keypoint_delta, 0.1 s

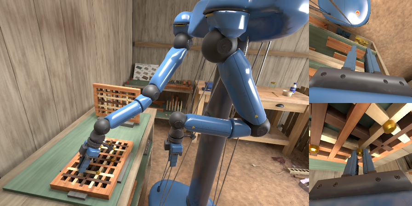R -315 585 552, -41 86 -30, 59 0 -81, 16. L 115 529 562, 0 100 0, 11 0 -99, 24. Base. Camera 1472, 2 38 92, 100 -6 0

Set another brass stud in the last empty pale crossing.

R500518500511500488492500514 L499500499500501501500501501 B500500500
